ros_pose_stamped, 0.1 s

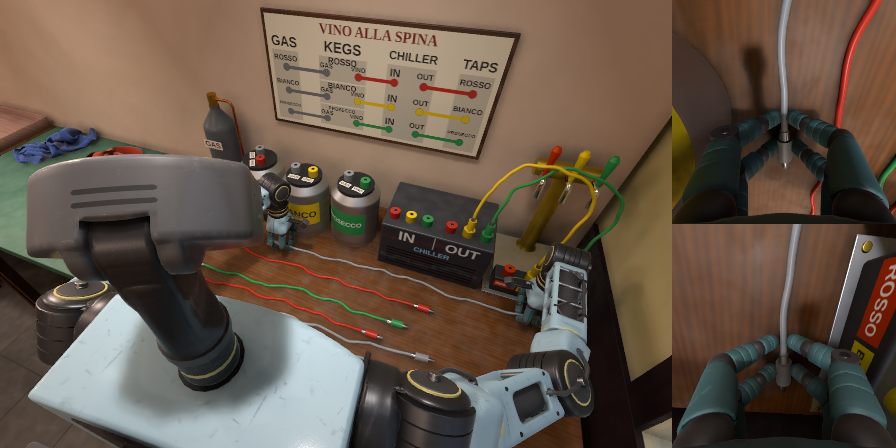R 517 -517 15, 0 0 -100, 100 0 0, 8, tips 18 -13 129, 19 11 129, -19 14 129, -19 -15 130. L 578 181 15, 0 0 -100, -100 5 0, 4, tips 19 10 130, 19 -10 130, -19 -12 131, -19 14 131. Base. Camera -64 -176 806, 68 20 -70, 27 -96 -1
right_pose: {position: {x: 0.5172, y: -0.5167, z: 0.0146}, orientation: {x: 0.708, y: 0.706, z: 0.001, w: 0.000}}
right_gripper: {position: 0.0076}
right_thumb: {thumb_x: 0.0185, thumb_y: -0.0130, thumb_z: 0.1291}
right_index: {index_x: 0.0186, index_y: 0.0109, index_z: 0.1290}
right_middle: {middle_x: -0.0186, middle_y: 0.0142, middle_z: 0.1295}
right_ring: {ring_x: -0.0186, ring_y: -0.0150, ring_z: 0.1298}
left_pose: {position: {x: 0.5785, y: 0.1809, z: 0.0147}, orientation: {x: 0.688, y: -0.726, z: 0.000, w: 0.003}}
left_gripper: {position: 0.0035}
left_thumb: {thumb_x: 0.0186, thumb_y: 0.0098, thumb_z: 0.1297}
left_index: {index_x: 0.0186, index_y: -0.0099, index_z: 0.1296}
left_middle: {middle_x: -0.0186, middle_y: -0.0121, middle_z: 0.1308}
left_ring: {ring_x: -0.0186, ring_y: 0.0143, ring_z: 0.1307}
base: {forward: 0.0000, left: 0.0000, turn_left: 0.000}

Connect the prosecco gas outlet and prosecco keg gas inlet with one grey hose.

right_pose: {position: {x: 0.5176, y: -0.5165, z: 0.0146}, orientation: {x: 0.709, y: 0.705, z: 0.001, w: 0.000}}
right_gripper: {position: 0.0088}
right_thumb: {thumb_x: 0.0185, thumb_y: -0.0130, thumb_z: 0.1311}
right_index: {index_x: 0.0186, index_y: 0.0109, index_z: 0.1310}
right_middle: {middle_x: -0.0186, middle_y: 0.0182, middle_z: 0.1305}
right_ring: {ring_x: -0.0186, ring_y: -0.0180, ring_z: 0.1308}
left_pose: {position: {x: 0.5778, y: 0.1814, z: 0.0131}, orientation: {x: 0.691, y: -0.723, z: -0.001, w: 0.003}}
left_gripper: {position: 0.0000}
left_thumb: {thumb_x: 0.0186, thumb_y: -0.0072, thumb_z: 0.1207}
left_index: {index_x: 0.0186, index_y: 0.0161, index_z: 0.1146}
left_middle: {middle_x: -0.0186, middle_y: 0.0180, middle_z: 0.1138}
left_ring: {ring_x: -0.0186, ring_y: -0.0157, ring_z: 0.1147}
base: {forward: -0.0001, left: 0.0001, turn_left: 0.001}
